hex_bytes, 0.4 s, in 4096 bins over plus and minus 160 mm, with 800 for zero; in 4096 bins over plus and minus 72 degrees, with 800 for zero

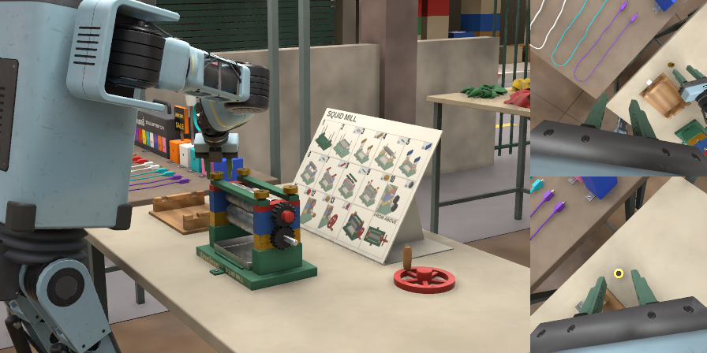R -131 461 2017, 1 88 47, 100 1 -5, 44. L -376 226 2084, 0 100 0, 86 0 -52, 38. Base. Camera 544, 0 23 97, 100 2 0

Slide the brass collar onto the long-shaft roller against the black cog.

84C7C38A081981E7C99AB800800800800800800A7A800800800
